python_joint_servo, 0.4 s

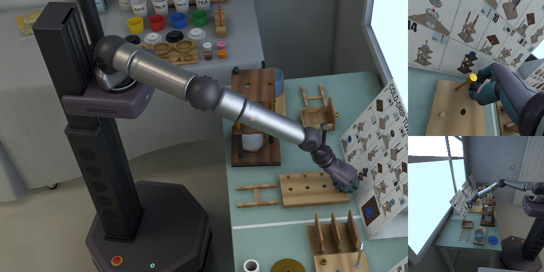R joints 24 92 40 41 -71 24 32, 793 -121 37, 0 0 -100, 99 -17 0, 12, tips 15 32 124, 24 59 126, 6 59 125, -10 40 62, -21 40 55. Torso joints 784. Base. Camera 726 -1293 1490, -21 66 -72, 97 20 -10
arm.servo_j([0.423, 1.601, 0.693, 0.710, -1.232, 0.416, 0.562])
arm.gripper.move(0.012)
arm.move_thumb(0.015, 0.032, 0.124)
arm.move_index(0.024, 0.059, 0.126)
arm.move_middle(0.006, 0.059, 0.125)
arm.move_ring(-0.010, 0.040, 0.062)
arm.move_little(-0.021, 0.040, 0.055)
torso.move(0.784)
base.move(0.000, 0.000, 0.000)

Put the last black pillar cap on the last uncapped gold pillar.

arm.servo_j([0.425, 1.591, 0.693, 0.718, -1.230, 0.419, 0.564])
arm.gripper.move(0.000)
arm.move_thumb(0.016, 0.040, 0.122)
arm.move_index(0.023, 0.055, 0.124)
arm.move_middle(0.006, 0.054, 0.124)
arm.move_ring(-0.010, 0.041, 0.057)
arm.move_little(-0.021, 0.041, 0.052)
